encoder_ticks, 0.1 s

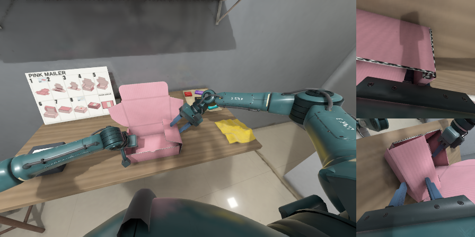R joints 83 47 -99 88 -53 48 -144, 509 -115 93, 4 70 -71, 23 69 69, 49. L joints 66 37 -88 106 40 -74 73, 508 123 25, 50 -2 -87, 4 100 0, 9. Torso joints 374. Base. Head -14 41. Camera 108 -21 510, 73 -18 -66, -25 -97 0
2989,2580,919,3048,1441,2598,405,49,2800,2470,1049,3257,2498,1211,2880,9,374,0,0,2048,1886,2518

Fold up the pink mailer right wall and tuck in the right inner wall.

3051,2542,865,3073,1344,2589,498,47,2785,2465,1038,3239,2482,1231,2883,0,373,0,0,2048,1887,2518
